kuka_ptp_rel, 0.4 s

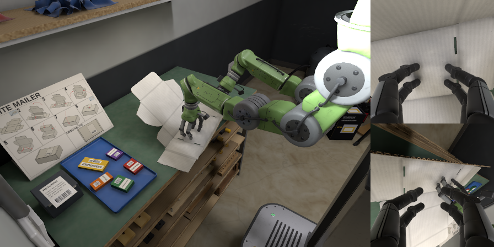R joints 2 -10 50 67 70 -107 -79, 563 -68 107, 29 58 -76, -50 77 40, 35, tips 18 -25 147, 18 26 147, -18 25 147, -18 -25 146. L joints -13 17 43 31 36 -110 -41, 588 77 18, 1 -1 -100, -1 100 -1, 50, tips 19 33 147, 18 -33 146, -18 -33 146, -18 34 147. Torso joints 748. Base. Camera 92 735 727, 49 -61 -62, -79 -61 -4

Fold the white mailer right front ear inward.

R: PTP_REL {A1 1.23, A2 4.85, A3 0.92, A4 -4.11, A5 -5.22, A6 -3.86, A7 5.19}
L: GRIP(50.1)
L: SET_ring({ring_x 0.0, ring_y -1.7, ring_z 0.3})
